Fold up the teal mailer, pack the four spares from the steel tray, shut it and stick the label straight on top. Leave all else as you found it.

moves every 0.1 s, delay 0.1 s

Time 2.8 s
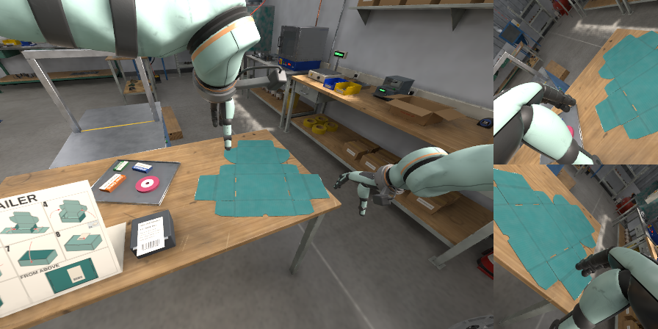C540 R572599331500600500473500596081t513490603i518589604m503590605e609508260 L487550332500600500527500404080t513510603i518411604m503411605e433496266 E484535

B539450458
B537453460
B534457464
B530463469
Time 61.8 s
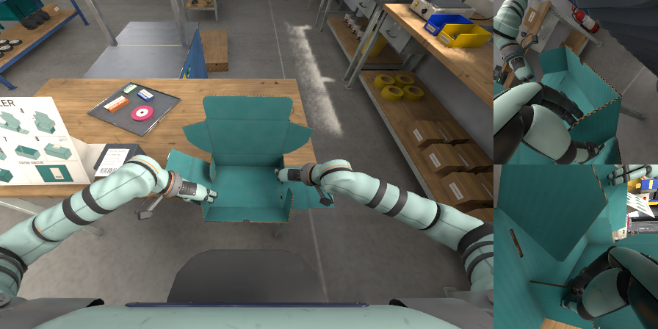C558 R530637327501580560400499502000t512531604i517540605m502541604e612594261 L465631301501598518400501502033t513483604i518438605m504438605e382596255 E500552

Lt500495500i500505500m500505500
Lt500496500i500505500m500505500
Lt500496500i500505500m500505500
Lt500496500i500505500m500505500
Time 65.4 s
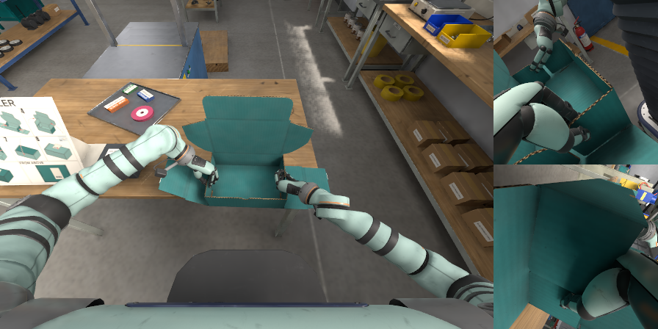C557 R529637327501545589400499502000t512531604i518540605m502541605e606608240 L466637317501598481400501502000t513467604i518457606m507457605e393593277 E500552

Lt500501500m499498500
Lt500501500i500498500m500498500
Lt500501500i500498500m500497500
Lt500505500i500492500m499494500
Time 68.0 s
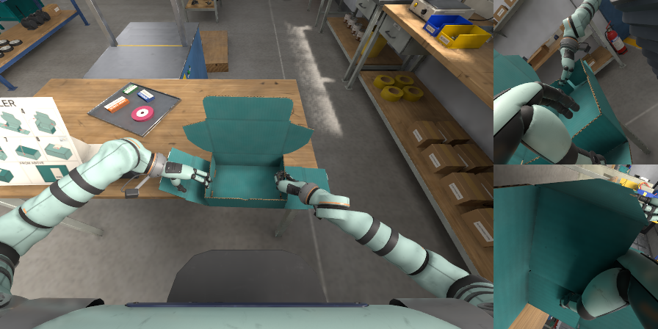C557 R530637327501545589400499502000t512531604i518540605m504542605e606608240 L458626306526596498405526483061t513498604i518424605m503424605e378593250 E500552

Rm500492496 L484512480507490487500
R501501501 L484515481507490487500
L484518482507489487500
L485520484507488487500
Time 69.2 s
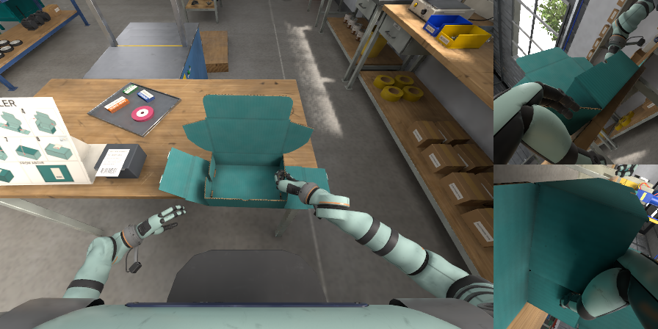C557 R530637327501544590400499502000t513531604i518540605m506541605e606608240 L442652295563561547451579463061t513498604i518424605m503424605e408615203 E500552

R501500501m498498499 L500505527
L500500530
Rm499494497 L500498519
Rm500492496
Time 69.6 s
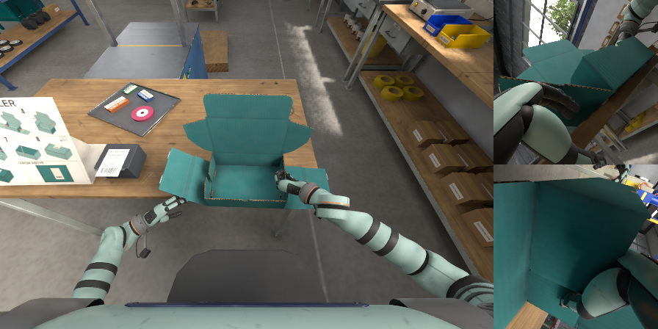C557 R530637327502545590400500502000t513531604i518540605m504542605e606608240 L442654306564560549453580463061t513498604i518424605m503424605e409618212 E500552

L500499499500499500500
L500499499
hold
R501499501499500500500
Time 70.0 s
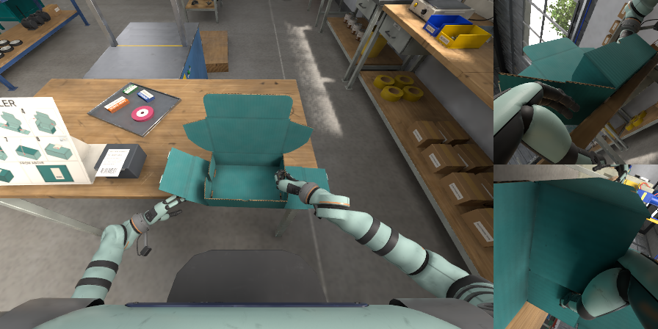C557 R530637327501544590400500502000t513531604i518540605m505542605e606608240 L442654306563560549453580463061t513498604i518424605m503424605e409619212 E500552

R501498501498500500500
R501498501499500499500
hold
R500499500
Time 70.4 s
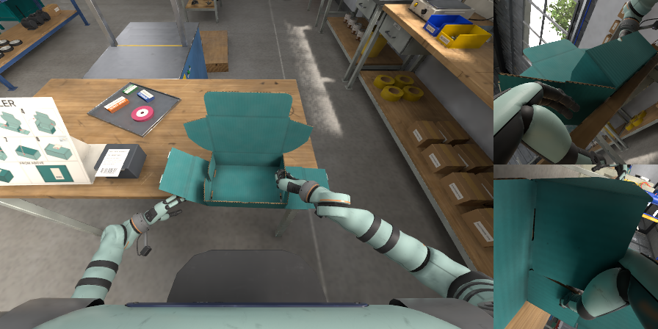C557 R530637327502547588400500502000t513531604i518540605m505542605e607607241 L442654306563560549453580463061t513498604i518424605m503424605e409619212 E500552

hold
hold
L505490499499504502500
L509482500498508503500
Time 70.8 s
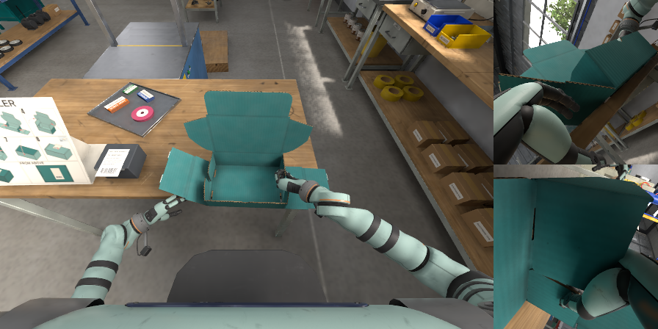C557 R530637327502547588400500502000t513531604i518540605m505542605e607607242 L443652306564561547451579463061t513498604i518424605m503424605e408618212 E500552

L510481501498510503500
L511481503499512502500
L512481506499514501500
L510482509499515501500
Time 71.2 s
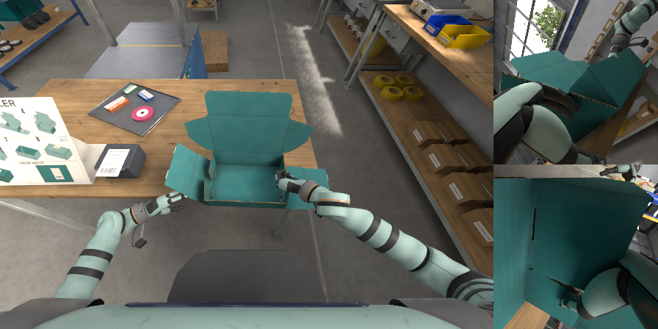C557 R530637327502547588400500502000t513531604i518540605m505541605e607607242 L448644307569564534443577471061t513498604i518424605m503424605e400615219 E500552

L506480512499514503500
L502477515499513505500
L501476516499512505500
L501476516499511505500i500498500
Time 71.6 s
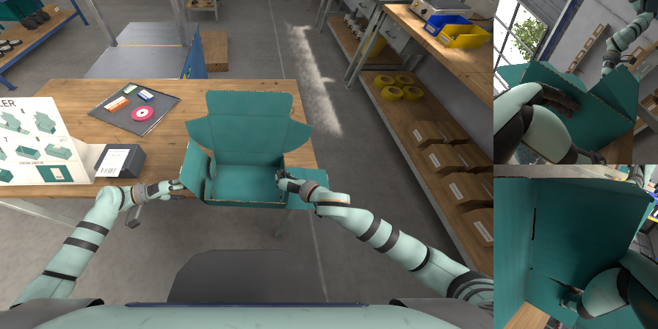C557 R530637327502547588400500502000t513531604i518540605m505541605e607607241 L450636313570569519433572483061t513498604i518425605m503424605e392611233 E500552

L501475516499512505500
L501475516499512505500
L501476517499512505500
L503478515499511505500
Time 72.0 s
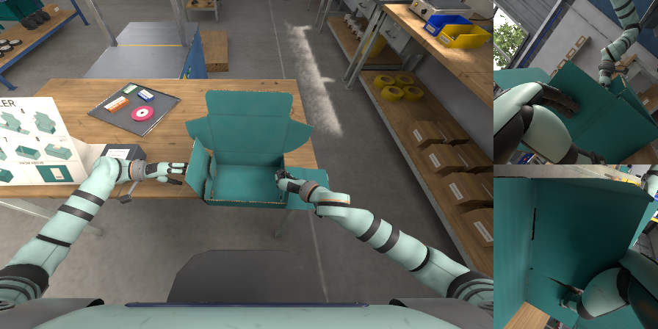C557 R530637327502547588400500502000t513531604i518540605m505541605e607607241 L450626320566575505426567495061t513498604i518424605m503424605e387604250 E500552

R501500499 L513485509500508505500
R501502499 L525493502500505505500
L530497499500503506500
L530499499501503506500
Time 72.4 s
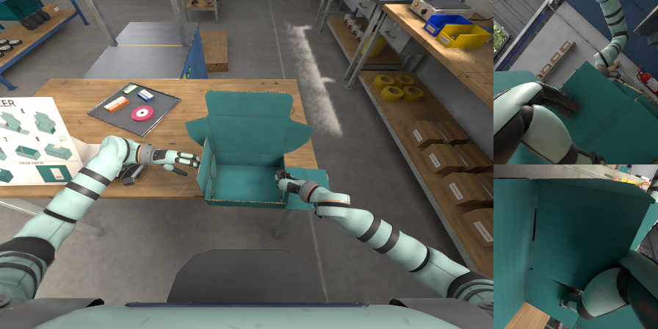C557 R530637327502547588400500502000t513531604i518540605m505541605e607607241 L458622322560580498420560501061t513498604i518423605m503424605e389601259 E500552

R501502500 L526507499501502506500
R500502500501500500500 L522515499500500506500
L520518499500500508500
L516518499500500510500
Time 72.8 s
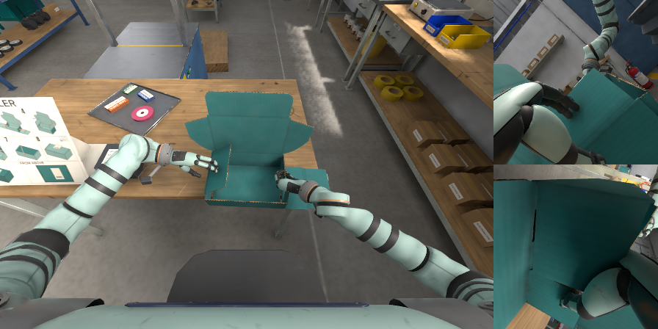C557 R530637327502547588400500502000t513531604i518540605m505541605e607607242 L468628322552586497414552503061t513498604i518423605m503425605e393603263 E500552

L512514499501500514500i500501500
Rt509535479 L508511499501500517500m500499501
L507508499501500518500
L507506499501500517500
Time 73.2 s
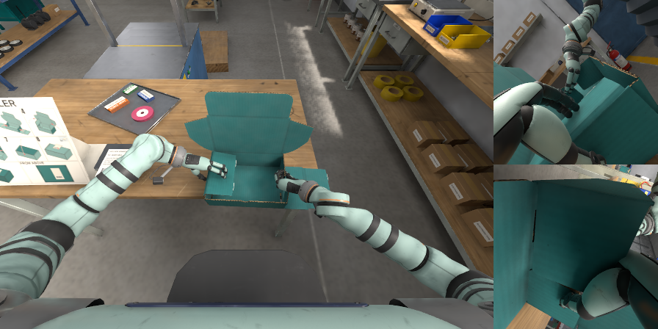C557 R530637327502547588400500502000t513531604i518540605m505541605e606607242 L472634322531595499405531504062t513498604i518423605m503422605e394600268 E500552

L504503500500499511500m501501500
hold
L500499499
Lm500501500
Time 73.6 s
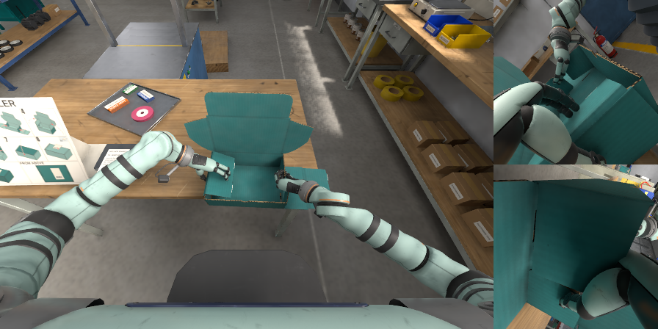C557 R530637327502548588400500502000t513531604i518540605m505541605e606607242 L472635322521598499402521503062t513498604i518424605m504422605e394598271 E500552

L500500500500501501500t500497500m500501500
R501501500 L499503500500501504500t500495500m499500500
R501500500 L499507500501500507500t500495500
L499509500501500509500t500495500
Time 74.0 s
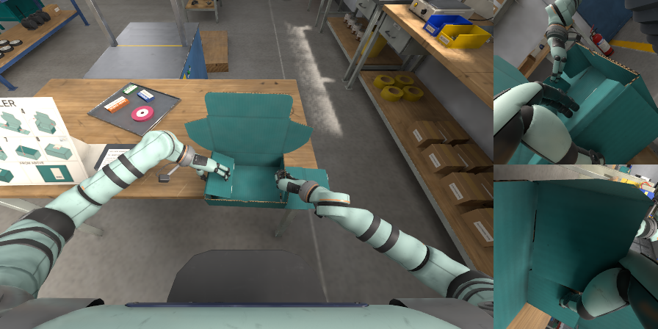C557 R530637327502548588400500502000t513531604i518540605m505541605e607607242 L472637322516599500401516504058t513494604i518423605m503422605e394598272 E500552

R500500500 L498509500500501509500t500496500
R500499500 L498509501500501509500t500496500m501500500
L498509501500500509500i500504500m501502500
L498506500500500506500t500495500i500507501m500504500
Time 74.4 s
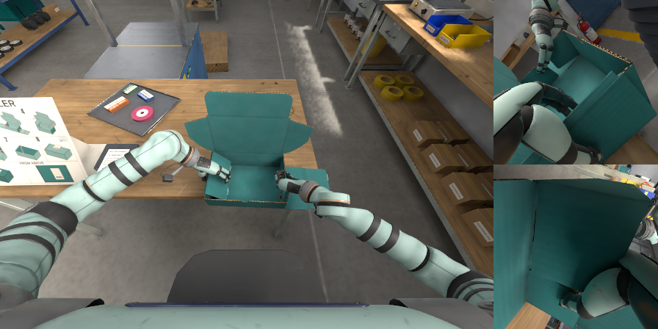C557 R530637327502547588400500502000t513531604i518540605m505541605e606607242 L471640323503600500400503505055t513489605i518422605m504421605e395596275 E500552

hold
hold
L496506499
L495508499
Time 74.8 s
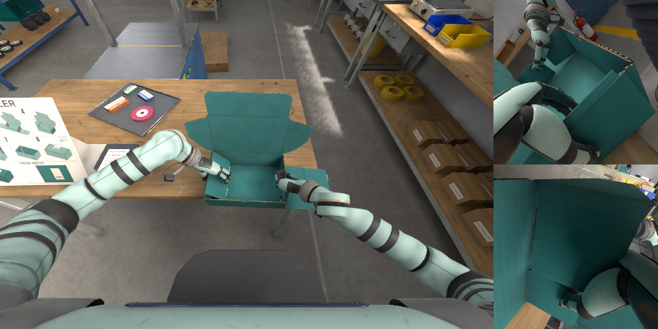C557 R530637327502547588400500502000t513531604i518540605m505541605e606607242 L471641323502600500400502505052t513487605i518423605m503422605e395596275 E500552

L494510499500500502500
L493511500
L493513500
L492513500
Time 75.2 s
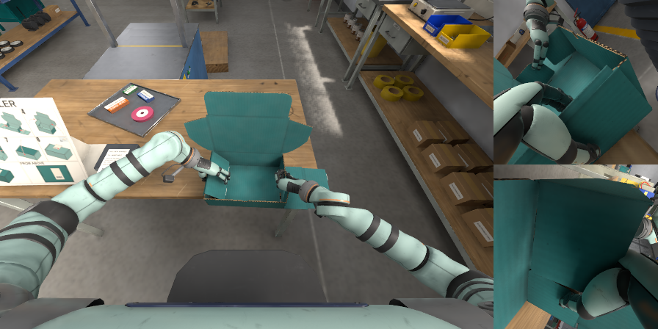C557 R529637328502547588400500502000t513531604i518540605m505541605e606607242 L470642323503600500400503505053t513486605i518420605m503419604e395597275 E500552

Ri497475484m500492495 L492512500
hold
Rm499494496
Rm497496497
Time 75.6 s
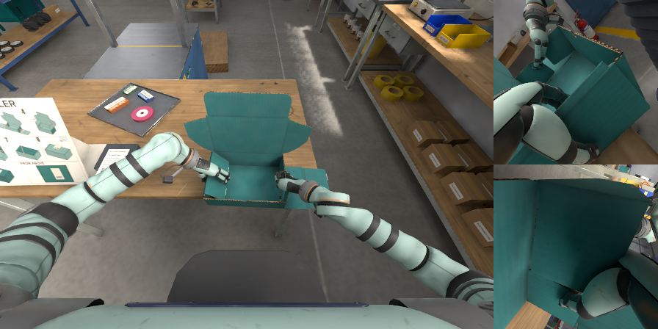C557 R529637328502547588400500502000t514531604i518540605m507541605e606607242 L469642323504600500400504505055t513485605i518418604m503418604e395597274 E500552

hold
Rm499493496
Rm500491495
hold
Rm499493496
hold
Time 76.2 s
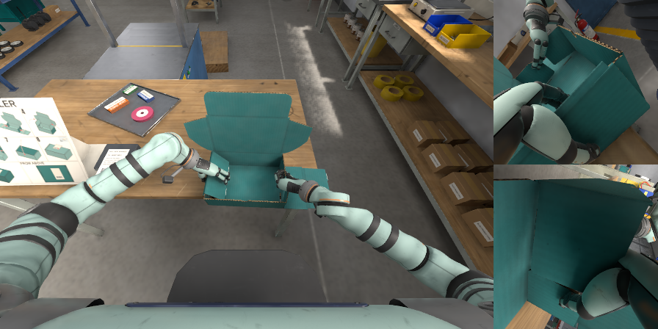C557 R529637328502547588400500502000t513531604i518540605m505541605e606607242 L469643323504600500400504505055t513485605i518418604m503418604e395597274 E500552

hold
Rm501491495
L493510500500500503500
L492509500500500501500
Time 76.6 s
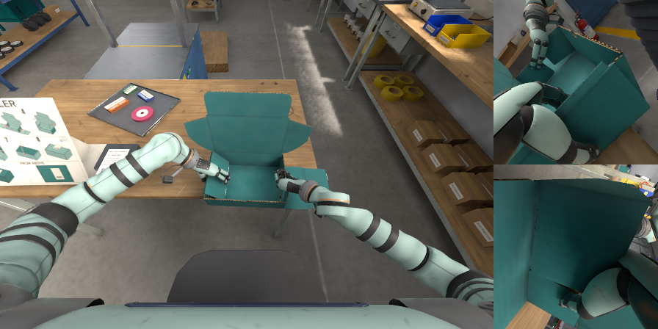C557 R529637328502547588400500502000t513531604i518540605m502541605e606607242 L469643323505600500400505505055t513485605i518418604m503418604e394597274 E500552

Rm502490494 L492509500499499501500
L492508500499499502500
L492507500500500501500m500508501
L493506499500500500500
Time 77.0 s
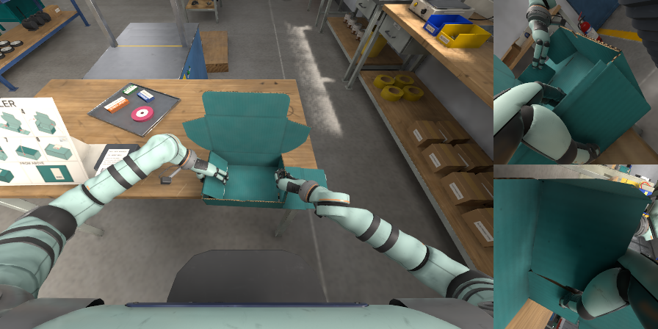C557 R529637327502547588400500502000t513531604i518540605m503541605e606607242 L468643323508600500400508505054t513485605i518418605m503418604e394598272 E500552

L494505499500500500500
L494504500500500500500
L494504500500500500500
L494503499500500500500
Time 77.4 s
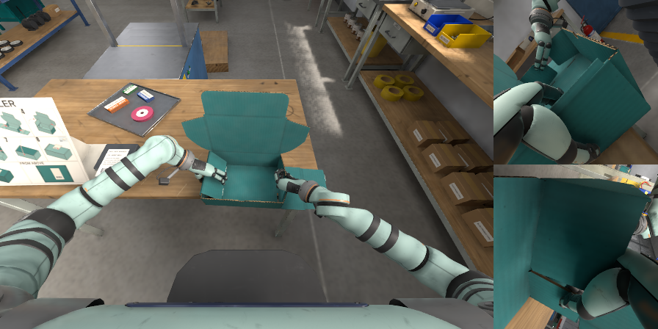C557 R529637327502547588400500502000t513531604i518540605m503542605e606607242 L467643323512599500401512505053t513485605i518419605m503419605e394599271 E500552

L495503499500500499500
hold
L496502499
hold
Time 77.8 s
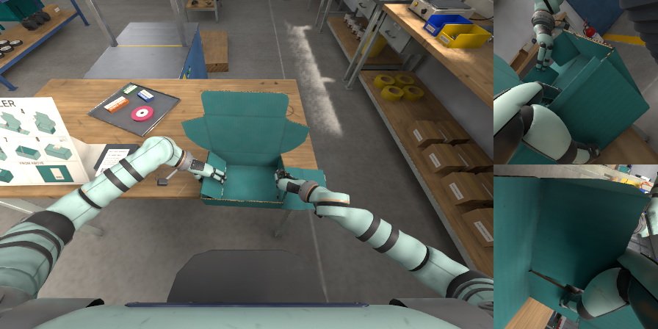C557 R529637327502547588400500502000t513531604i518540605m503542605e606607242 L467644323514599500401514505053t513485605i518419605m503419605e393599270 E500552

hold
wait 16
L497502500499500500500
L497502500499500499500
L497502499500500499500
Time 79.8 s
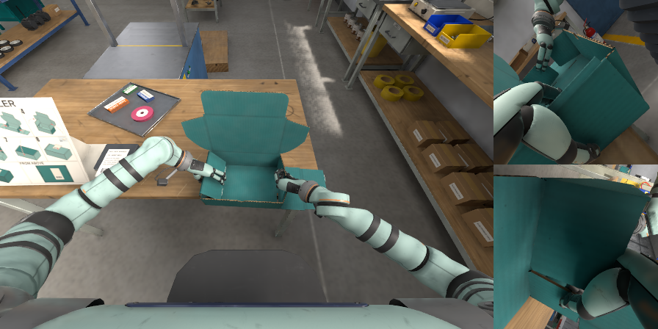C557 R529637327502547588400500502000t513531604i518540605m503542605e606607242 L467644323514599499401514504053t513485605i518420605m503419605e393599270 E500552

L496502499500500499500
hold
hold
hold
